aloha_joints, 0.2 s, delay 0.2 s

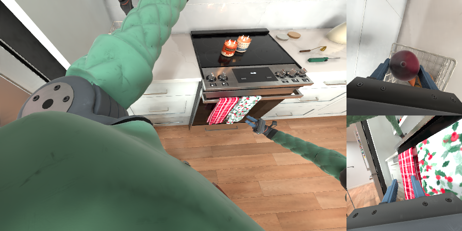R joints 64 24 -124 50 -148 -87 -142, 800 -94 723, -17 96 21, 98 18 0, 35. L joints 101 17 100 74 108 69 38, 731 973 1123, 49 21 -85, -58 -65 -49, 72. Torso joints 746. Camera 118 48 1489, 38 34 -86, 66 -75 -1
[1.756, 0.294, 1.746, 1.295, 1.893, 1.209, 0.655, 0.65, 1.125, 0.412, -2.161, 0.878, -2.585, -1.510, -2.477, 0.32, 0.746]

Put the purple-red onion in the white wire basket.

[1.729, 0.304, 1.748, 1.263, 1.854, 1.220, 0.693, 0.60, 1.125, 0.411, -2.161, 0.877, -2.585, -1.510, -2.476, 0.32, 0.746]
